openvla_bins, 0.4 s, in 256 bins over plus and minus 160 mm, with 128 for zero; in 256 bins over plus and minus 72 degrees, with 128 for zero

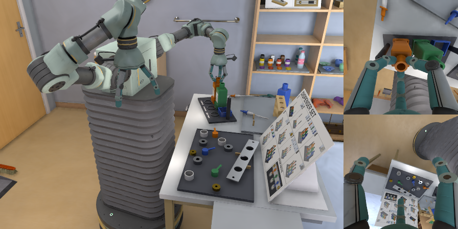R -129 -71 910, 2 88 47, 38 -44 81, 142, tips 0 -82 147, 71 41 147, -71 41 147. L 267 -204 1604, 4 88 47, 62 35 -70, 23, tips 0 21 147, 17 -9 147, -16 -9 147. Base. Camera 1537, -2 -88 -47

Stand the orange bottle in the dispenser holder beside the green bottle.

128 128 128 128 128 128 255 128 128 128 128 128 128 128 128 128 128 128 128 128 128 128 59 128 134 128 133 125 128 123 125 128 128 128 128
